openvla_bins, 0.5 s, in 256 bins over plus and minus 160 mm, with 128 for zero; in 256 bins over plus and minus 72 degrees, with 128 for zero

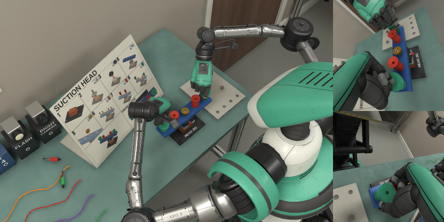R 144 -71 1384, 2 55 83, -12 83 -55, 21, tips 14 21 124, 15 68 125, 7 45 62, -10 43 56, -22 42 51. L -13 35 1295, 0 55 83, -45 74 -49, 0, tips 21 -44 81, 18 -47 124, 6 -43 75, -10 -41 66, -22 -39 60. Base. Camera 2099, -1 -56 -83

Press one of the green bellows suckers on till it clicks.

129 130 132 128 128 128 15 128 128 128 128 128 128 128 128 128 128 128 128 128 128 128 128 130 133 128 128 128 0 128 128 128 128 128 128 128 128 128 128 128 128 128 128 128 128 128 128
